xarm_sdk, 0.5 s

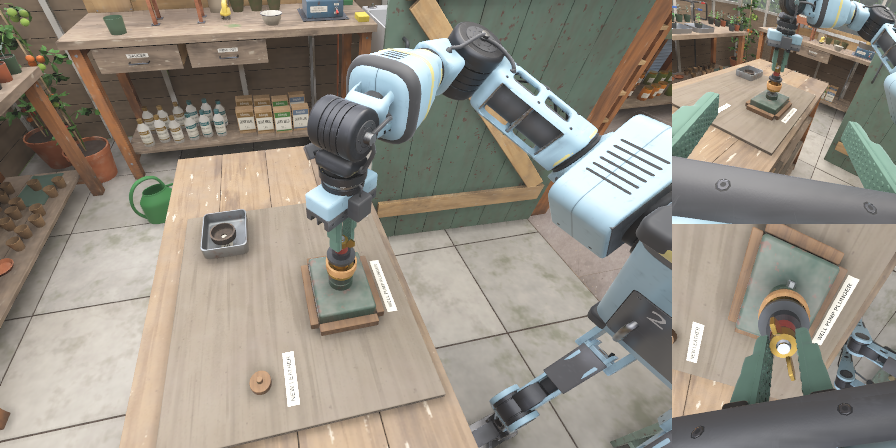R 496 -415 177, 0 2 -100, -93 -36 0, 22. L 413 92 293, 15 -99 -7, -99 -15 0, 110. Base. Camera 677 -74 604, -31 -63 -71, -90 44 1
right.set_servo_cartesian([495.6, -414.8, 177.3, -179.8, 1.0, -69.0])
right.set_gripper_position(170)
left.set_servo_cartesian([412.8, 92.3, 292.9, -179.2, -86.0, -82.0])
left.set_gripper_position(850)
base.move(0.0, 0.0, 0.0)

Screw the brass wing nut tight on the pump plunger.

right.set_servo_cartesian([495.3, -415.1, 177.3, -179.9, 0.9, -72.2])
right.set_gripper_position(0)
left.set_servo_cartesian([412.7, 92.2, 292.9, -179.1, -86.0, -82.0])
